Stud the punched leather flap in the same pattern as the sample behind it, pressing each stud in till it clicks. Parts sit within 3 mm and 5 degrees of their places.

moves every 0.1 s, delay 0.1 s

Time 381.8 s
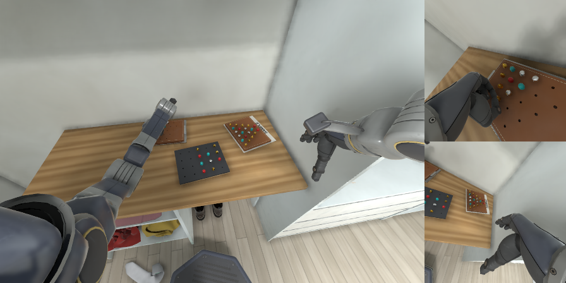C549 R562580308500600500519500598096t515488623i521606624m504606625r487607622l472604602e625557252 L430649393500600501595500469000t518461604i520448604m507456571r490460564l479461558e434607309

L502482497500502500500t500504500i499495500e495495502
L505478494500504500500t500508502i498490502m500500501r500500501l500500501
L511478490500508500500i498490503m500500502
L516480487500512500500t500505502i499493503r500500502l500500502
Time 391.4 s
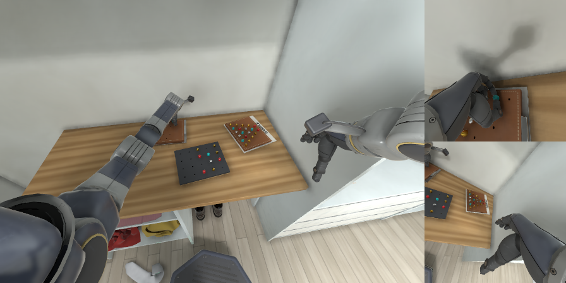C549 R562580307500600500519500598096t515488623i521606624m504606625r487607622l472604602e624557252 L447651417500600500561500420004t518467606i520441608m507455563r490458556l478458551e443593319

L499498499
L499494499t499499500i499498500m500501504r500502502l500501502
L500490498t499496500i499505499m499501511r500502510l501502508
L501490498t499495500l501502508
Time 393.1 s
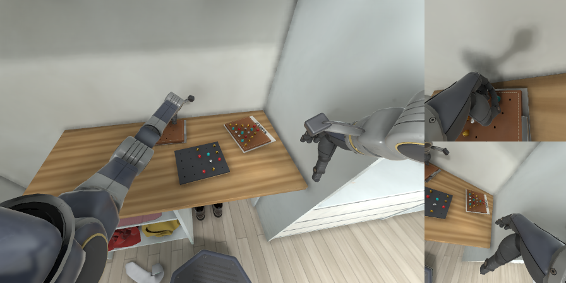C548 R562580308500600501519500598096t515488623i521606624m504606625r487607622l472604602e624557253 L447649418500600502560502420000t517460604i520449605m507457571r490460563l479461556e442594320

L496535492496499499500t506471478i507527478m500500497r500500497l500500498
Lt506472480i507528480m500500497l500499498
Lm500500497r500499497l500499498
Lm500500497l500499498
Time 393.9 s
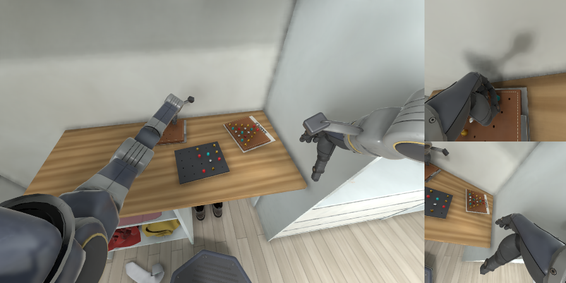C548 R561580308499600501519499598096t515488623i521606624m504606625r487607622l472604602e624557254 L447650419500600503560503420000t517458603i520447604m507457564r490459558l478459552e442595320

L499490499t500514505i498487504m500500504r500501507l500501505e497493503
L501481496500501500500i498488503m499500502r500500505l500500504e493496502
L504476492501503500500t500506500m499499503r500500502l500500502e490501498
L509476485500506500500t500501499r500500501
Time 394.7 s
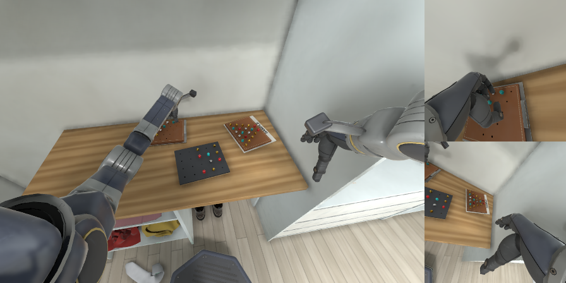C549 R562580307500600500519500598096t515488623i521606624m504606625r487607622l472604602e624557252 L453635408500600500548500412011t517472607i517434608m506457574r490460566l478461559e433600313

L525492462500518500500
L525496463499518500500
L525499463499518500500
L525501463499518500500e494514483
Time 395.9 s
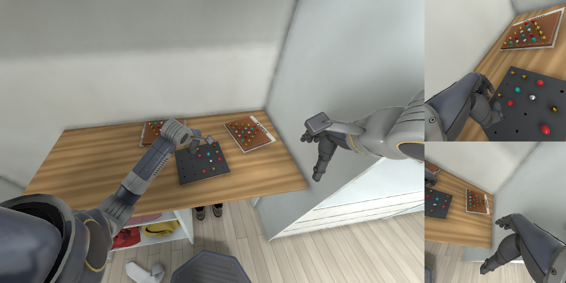C549 R562580307500600500519500598096t515488623i521606624m504606625r487607622l472604602e624557252 L485641361500600500471500404012t517472607i517434608m506456574r490460566l478461559e428624284

L502513496500502499500
L500507499
hold
hold
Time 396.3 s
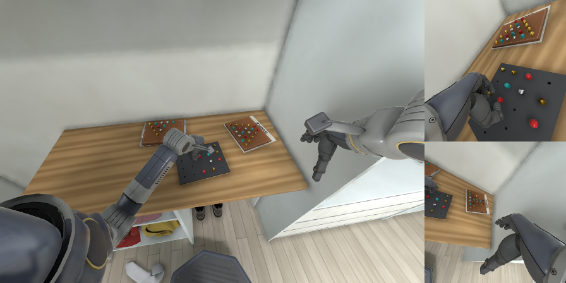C549 R562580307500600500519500598096t515488623i521606624m504606625r487607622l472604602e624557252 L486646359500600500468500405012t517472607i517434608m506456574r490460566l478461559e428626281

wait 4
L499500500
hold
hold
L499499499
hold
L499501499
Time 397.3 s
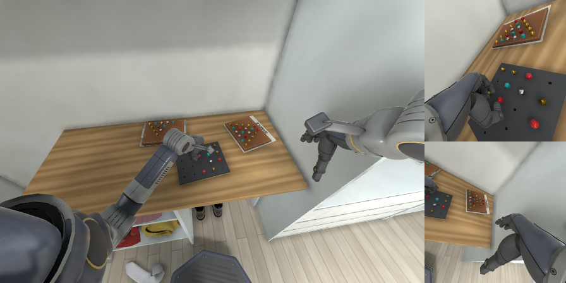C549 R562580307500600500519500598096t515488623i521606624m504606625r487607622l472604602e624557252 L486646359500600500468500405012t517472607i517434608m506456574r490460566l478461559e428626281

L500508499e498500498
L500514498t500496500i501505500
L499513498t500495500
L499509499i501506500
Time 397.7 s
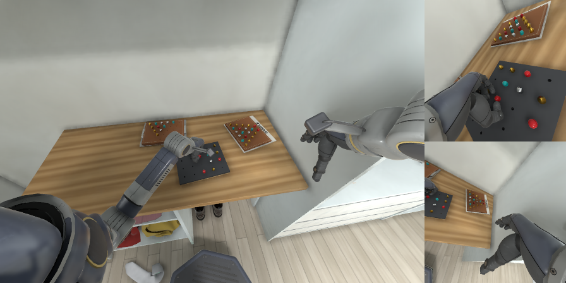C549 R562580307500600500519500598096t515488623i521606624m504606625r487607622l472604602e624557252 L486651359500600500468500405007t517469607i518437608m506456574r490460566l478461559e428627278

Li500506500
Li500505500
Lt500498500i500503500
Lt500499498i500503498m500500499r500500499
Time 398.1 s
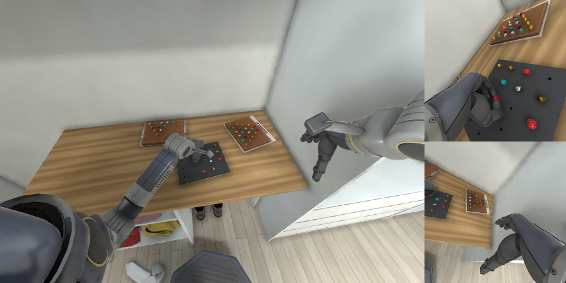C549 R562580308500600500519500598096t515488623i521606624m504606625r487607622l472604602e624557252 L485652359501600500468501405003t517467607i518442608m506456574r490460566l478461559e429627278

L500497498t501495496i501506496m500500497r500500497l501499498
L499492499t501491495i502509495m500500497
L498484501t501493497i501507497m500500497r500500497l501499497
L496480504500499500500t500496498i501506498m500500497r500500497
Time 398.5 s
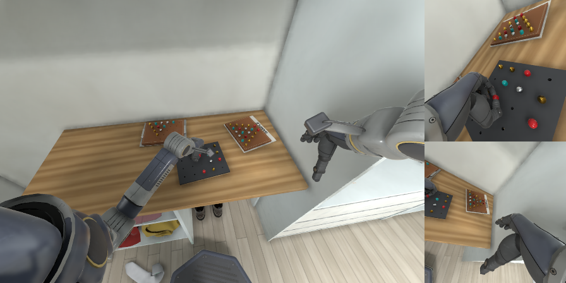C549 R562580307500600500519500598096t515488623i521606624m504606625r487607622l472604602e624557252 L485648359500600500468500405001t518466605i519443607m506456571r490460563l479460557e428626280

L490477510500497500500t500497499i501505499m500500497r500500497l500500498
L484475518500495500500i501505498m500500497r500500497l500500498
L476477527500493500500m500500497r500500497l500500498
L471480532500492500500m500500497l500499498
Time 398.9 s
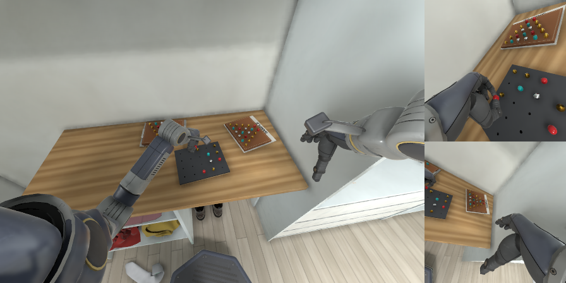C549 R562580307500600500519500598096t515488623i521606624m504606625r487607622l472604602e624557252 L480639366500600500474500403001t518466606i519443608m506456568r490460560l479460554e426622286

L468484536500491500500e490480523
L467489537500490500500m500500497r500499498l500499498e491480522
L466493538500490500500
L467497538501491500500t500496498i501505497m500499498r500499499
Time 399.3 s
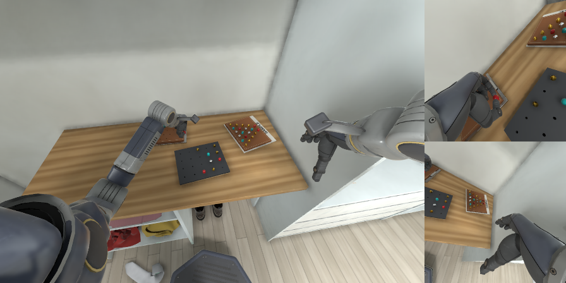C549 R562580307500600500519500598096t515488623i521606624m504606625r487607622l472604602e625557252 L466633382500600499488499401001t518466606i519443608m506456564r490460557l478459552e423614296

L467501538501490501500r499499499
L467506537501490501500t500495498i501506497r499498499
L469511534501491500500t500494497i501507496
L472515531501492500500t501493496i502508495
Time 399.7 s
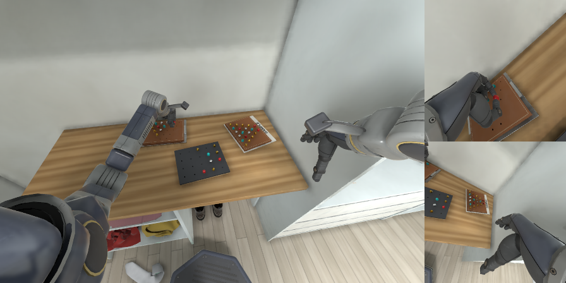C549 R562580307500600500519500598096t515488623i521606624m504606625r487607622l472604602e625557252 L452635400500600499503499400002t517466606i519443608m506455563r490458556l478459551e423607304

L479519523501494500500t501492496i502509495
L486521514501496501500t501491495i502510494
L492518507501498501500
L497513502t501492496i501509495
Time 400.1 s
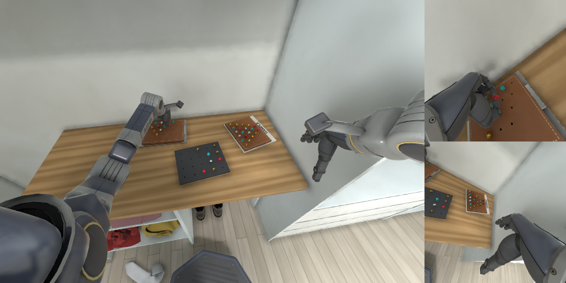C549 R562580307500600500519500598096t515488623i521606624m504606625r487607622l472604602e625557252 L444644410500600499511499401002t518466606i519443608m506455563r490458556l478459551e425603308

L500507499t500496498i500506497r500499499l500499499
Lt500497499i500505498
L500499499
Li501505497e498496502
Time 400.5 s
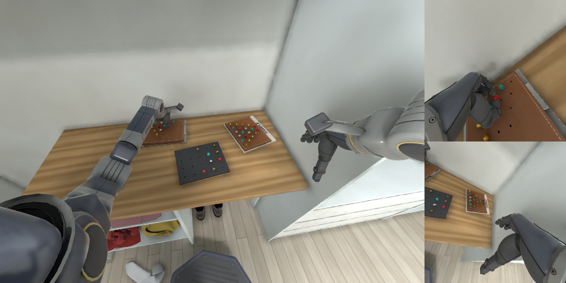C549 R562580307500600500519500598096t515488623i521606624m504606625r487607622l472604602e625557252 L444646410500600500511500401002t518466606i518443608m506455563r490457555l478458550e426603308

hold
hold
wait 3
L501499499
hold
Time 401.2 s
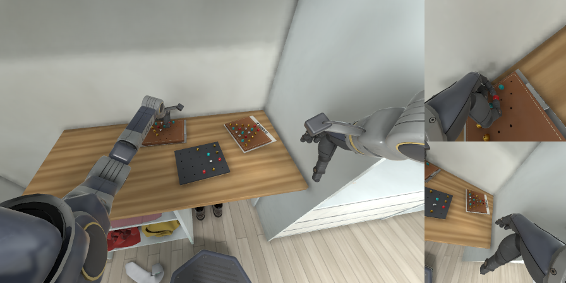C549 R562580307500600500519500598096t515488623i521606624m504606625r487607622l472604602e625557252 L444646410500600500511500401002t518466606i518443608m506455563r490457555l478458550e425603308

hold
hold
L500504498
L500508499
L500508499
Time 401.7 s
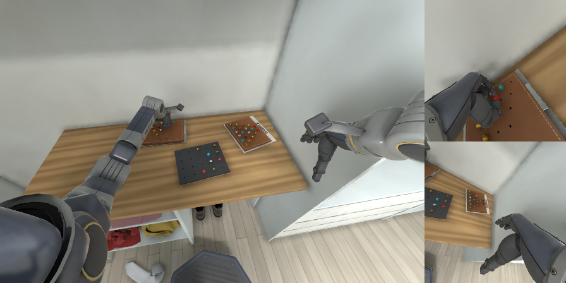C549 R562580307500600500519500598096t515488623i521606624m504606625r487607622l472604602e625557252 L444647410500600500511500401002t518466606i518443608m506455563r490457555l478458550e425603308

L500505499
L500504499
L500503499
hold
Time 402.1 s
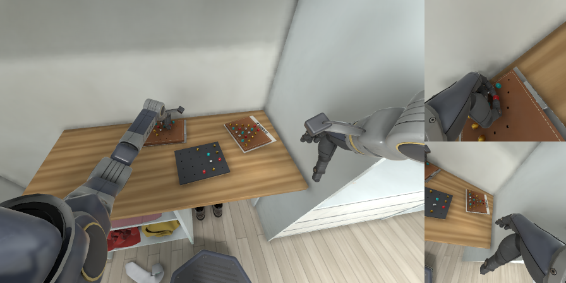C549 R562580307500600500519500598096t515488623i521606624m504606625r487607622l472604602e625557252 L444650410500600500511500401002t518466606i518443608m506455563r490457555l478458550e426604308

L500501499
hold
hold
Lt501498499i501504498
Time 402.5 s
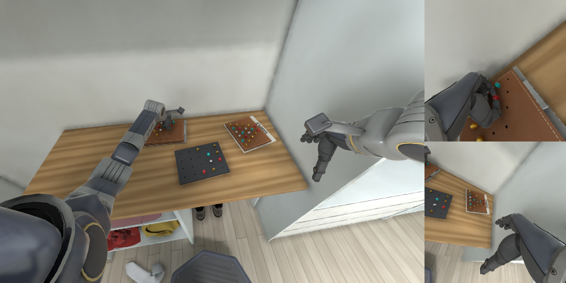C549 R562580307500600500519500598096t515488623i521606624m504606625r487607622l472604602e625557252 L444651410500600500511500401002t517466606i518443608m506455563r490457555l478458550e426604308

Lt500499499i500501499
Lt500501500i500499500
Lt500502500i500498500
Lt500503500
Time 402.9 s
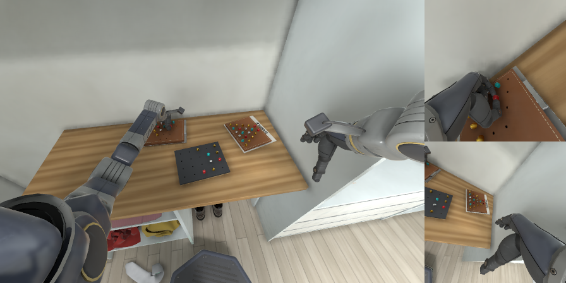C549 R562580307500600500519500598096t515488623i521606624m504606625r487607622l472604602e625557252 L444651410500600500511500401003t518467606i518441608m506455563r490457555l478458550e426604308

hold
L500498499
L499494498t500499500i500498500m500501505r500502504l501502503
L499490498t500496500i500504500m500501512r500503511l501503509
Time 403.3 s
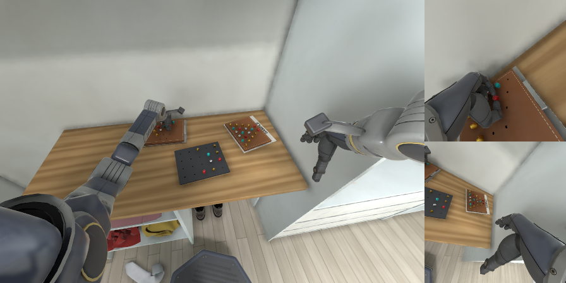C549 R562580307500600500519500598096t515488623i521606624m504606625r487607622l472604602e625557252 L444651410500600500511500401006t518469606i518441608m506455563r490457555l478458551e426604308

L500490498t500495500i500505500
L500492498t500495500
Li501505500
Lt500498500i501505500
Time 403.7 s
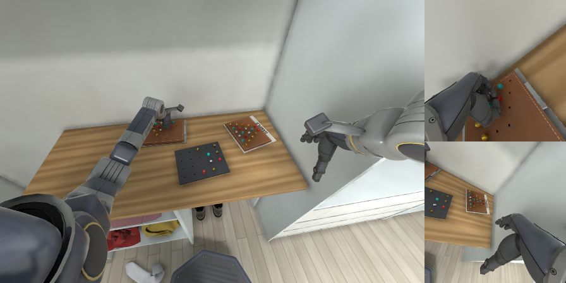C549 R562580307500600500519500598096t515488623i521606624m504606625r487607622l472604602e625557252 L444647410500600500511500401000t518464606i519445608m506457574r490460566l479461559e425603308

L500500499t500498500
Lt500497500
L501502499t500496500
L500504499t500495500
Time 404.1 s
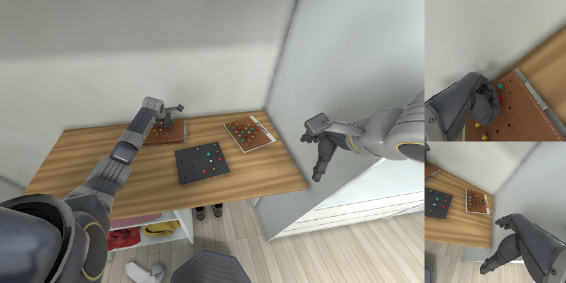C549 R562580307500600500519500598096t515488623i521606624m504606625r487607622l472604602e625557252 L444647410500600500511500401000t518461607i519449608m506456574r490460566l479461559e425603308

L499507498t500497498i500504498
L499512497t501493495i501508495m500500497r500500498l500500498
L498518496t503481486i504518486r500500497
L498523494t506472477i506525477m500500497r500500497l501500497
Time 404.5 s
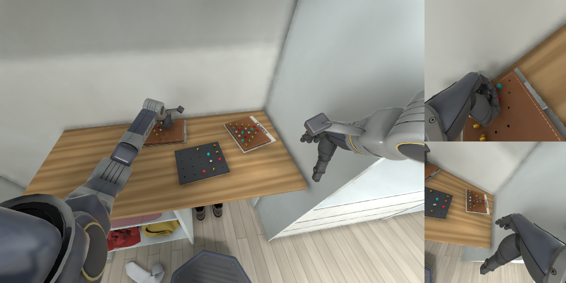C549 R562580308500600500519500598096t515488623i521606624m504606625r487607622l472604602e624557252 L443649411500600502511502401000t518459605i521450606m506456572r490460564l478461558e425605308

L498528493t506471476i505526476m500500497r500500497
L496533492i506526477m500500497r500500497l501499498
L496534492t506472478m500500497r500500497l501499498
Li506528479m500500497r500500497l500500498
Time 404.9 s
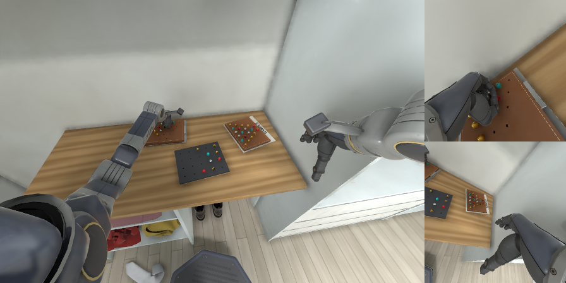C548 R562580308499600501519499598096t515488623i521606624m504606625r487607622l472604602e624557254 L443650412500600505510505401000t517458603i520447604m506456569r490460561l479460555e425606309

Lm500500497l500500498
Li506528480m500500497r500499497l500500498
L496531494t506474480r500500498
L497520496t504482488i503520488m500500501r500500501l500500501
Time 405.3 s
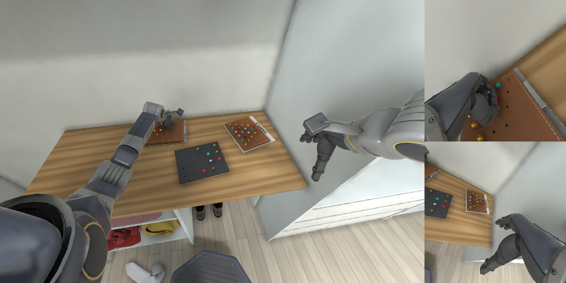C548 R562580308499600501519499598096t515488623i521606624m504606625r487607622l472604602e624557254 L443650412501600505510505401000t517457602i520447604m506456565r490460558l479460553e425606309

L498507498t502499499i500503499m500500506r500500504
L499498499t501512503i498489503m500500509r500500504l500501505
L500490499t501514504i498486504m500500506r500499505l500500504
L502481497t500511504i498487504m500500503l500500503e496493503
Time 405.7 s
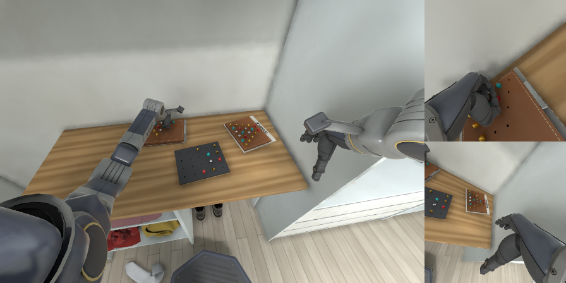C549 R562580308500600500519500598096t515488623i521606624m504606625r487607622l472604602e624557251 L444649409500600500511500401000t518464604i519443606m506457572r490460562l478461556e426604307

L505476492t499505501i499495501m500500501r500500502l500500502
L512476486500502500500r500500502
L519478480500504500500
L526481472499505500500r500500501l501500501
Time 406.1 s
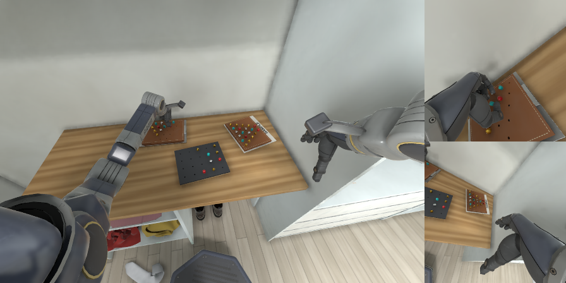C549 R562580307500600500519500598096t515488623i521606624m504606625r487607622l472604602e625557252 L448639406500600500509500400011t517471606i518434608m506457574r490459565l478461559e424604307

L532484466499506500500
L534488464500507500500e500512489
L536492462500507500500e501511489
L537495462499507500500
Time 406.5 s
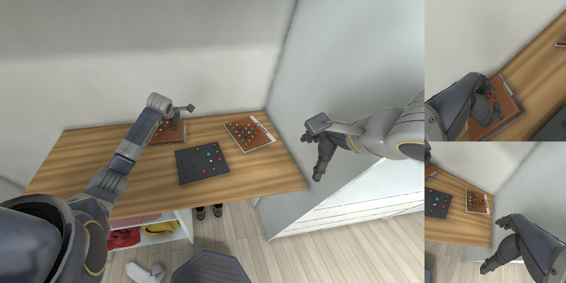C549 R562580307500600500519500598096t515488623i521606624m504606625r487607622l472604602e625557252 L462632391500600501500501400011t517472606i517434608m506457574r490459566l479461559e423609302

L536498462499507500500
L536501462499507500500
L537503462499507499500
L536507462500507499500e508512490
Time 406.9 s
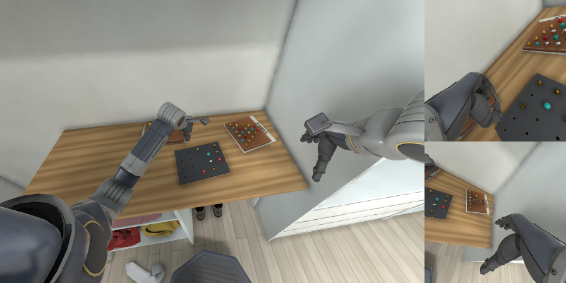C549 R562580307500600500519500598096t515488623i521606624m504606625r487607622l472604602e624557252 L478632374500600500489500401011t517472606i517434608m506457574r490459566l479461559e426615297

L535510463500507500500e508511489
L532513466499506500500e510511488
L529517469499505500500e510511487
L522520476500504500500
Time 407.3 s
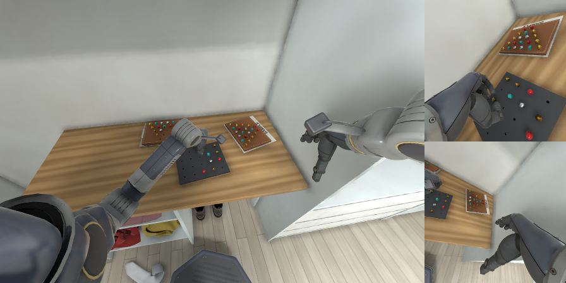C549 R562580307500600500519500598096t515488623i521606624m504606625r487607622l472604602e624557252 L493637358500600500479500402011t517472606i517434608m506457574r490459566l479461559e430620291

L515520483500503500500
L508517490500502500500
L503513496
L500507499
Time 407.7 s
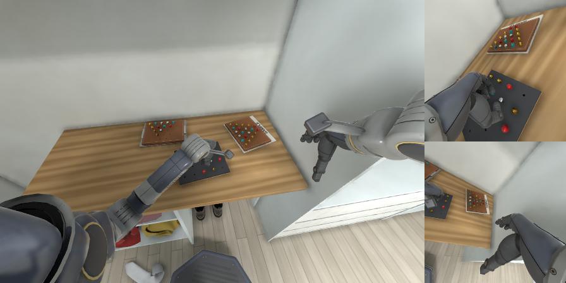C549 R562580307500600500519500598096t515488623i521606624m504606625r487607622l472604602e624557252 L498645352500600500476500403011t517472606i517434608m506457574r490459566l479461559e432625285

hold
L499500499
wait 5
L498500500
hold
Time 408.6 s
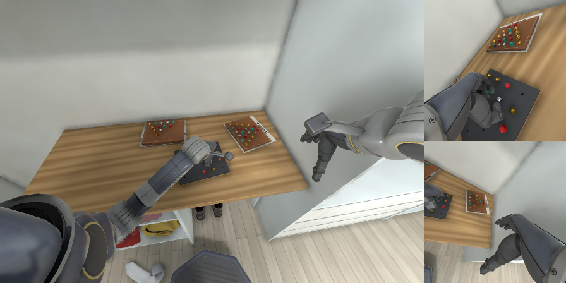C549 R562580307500600500519500598096t515488623i521606624m504606625r487607622l472604602e624557252 L499647352500600500476500403011t517472606i517434608m506457574r490459566l479461559e433625284

hold
hold
L500508500
L501515500t500496500i500504500
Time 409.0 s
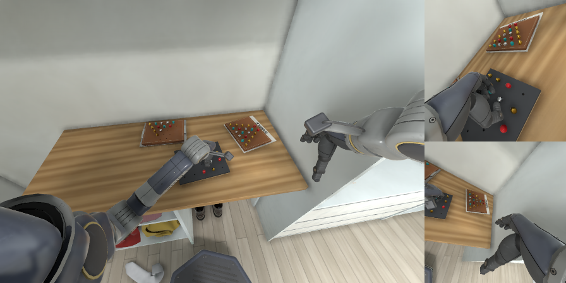C549 R562580307500600500519500598096t515488623i521606624m504606625r487607622l472604602e624557252 L498648352500600500476500403011t517472606i517434608m506457574r490459566l479461559e433626283

L500513499t500495500i500505500
L499508499i501505500
Li501505500
Li500505500
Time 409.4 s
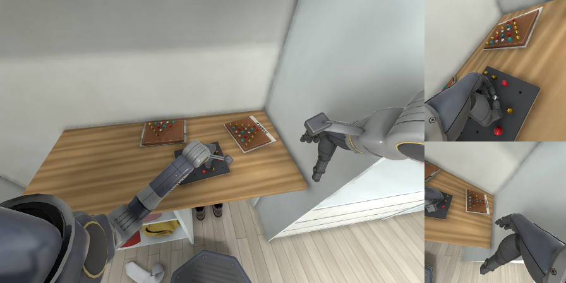C549 R562580307500600500519500598096t515488623i521606624m504606625r487607622l472604602e624557252 L498652352500600500476500403004t517467606i518440608m506457574r490459566l479461559e433627281

Lt500504500i500505500
Lt501500499i500501499
L500497498t501495497i501504497m500500498r500500498l500500498
L499492498t501489495i501506496m500500497r500500497
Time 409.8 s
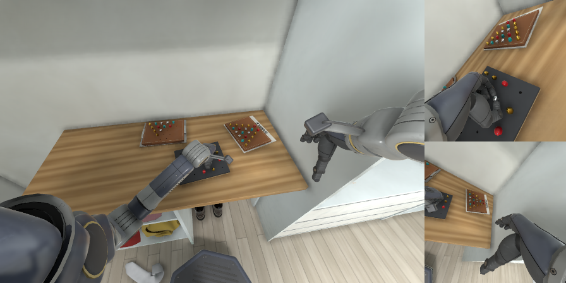C549 R562580308500600500519500598096t515488623i521606624m504606625r487607622l472604602e624557252 L499652352500600500476500403003t518467606i519443607m506456573r490459566l479461559e433627281

L497485501t501490496i502508496m500500497l500500497
L495481504t500494498i501506498m500500497r500500497e495493514
L488478509500498500500t500497499i500504499m500500497r500500497l501499498e493490516
L480476515500496500500m500500497r500500497l501499498e492489516
